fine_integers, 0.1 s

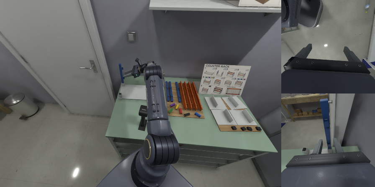R 641 -497 150, 69 60 -41, 65 -76 1, 37. L 91 440 253, 0 0 -100, -34 94 0, 110. Base. Head -45 48. Camera 27 -57 743, 47 -47 -75, -71 -71 0
64100,-49725,15027,-22110,-8272,-14386,3736,9068,43997,25284,-5393,30913,-24,11000,0,0,0,-7866,8423

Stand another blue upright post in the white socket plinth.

61480,-51701,15516,-22683,-7510,-14313,3736,9071,44003,25253,-5388,30909,-42,11000,1,0,1,-7844,8423
